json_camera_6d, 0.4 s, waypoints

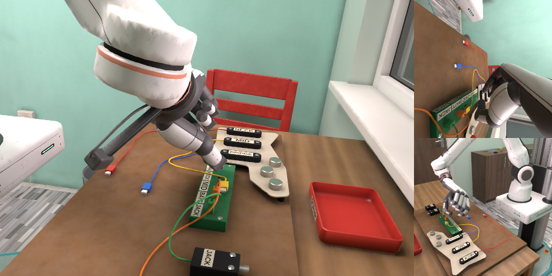R 3 30 585, 54 59 61, -46 -40 79, 11, tips 24 44 155, 25 90 157, 9 61 105, -14 57 94, -31 55 84. Base. Camera 1106, 6 -92 -40
{"arm": {"position": [0.003, 0.030, 0.585], "rotation": [-0.709, 0.703, -0.052, -0.457, -0.402, 0.793], "gripper": 0.011, "thumb": [0.024, 0.044, 0.155], "index": [0.025, 0.090, 0.157], "middle": [0.009, 0.061, 0.105], "ring": [-0.014, 0.057, 0.094], "little": [-0.031, 0.055, 0.084]}, "base": [0.000, 0.000, 0.000]}

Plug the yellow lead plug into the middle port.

{"arm": {"position": [0.012, 0.033, 0.591], "rotation": [-0.663, 0.596, -0.453, -0.711, -0.313, 0.629], "gripper": 0.010, "thumb": [0.024, 0.044, 0.154], "index": [0.024, 0.090, 0.157], "middle": [0.009, 0.061, 0.105], "ring": [-0.014, 0.057, 0.094], "little": [-0.030, 0.055, 0.084]}, "base": [0.000, 0.000, 0.000]}
